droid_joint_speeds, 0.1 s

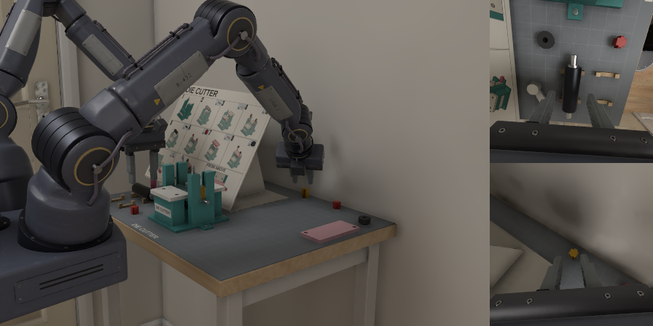R joints -1 53 -9 78 41 20 -75, 694 -156 60, 56 36 -74, 53 -85 0, 28. L joints -9 33 6 114 -34 43 -55, 405 130 59, 0 -1 -100, -100 10 0, 50. Torso joints 502. Base. Camera -352 -1029 422, 67 70 -23, 72 -69 1

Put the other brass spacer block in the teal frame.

[-0.55, 0.17, -0.72, -0.16, -0.10, 0.16, 0.80, 0.74, 0.00, 0.00, 0.00, 0.00, 0.00, 0.00, 0.00, 0.55, 0.000, 0.000, 0.000, 0.00]
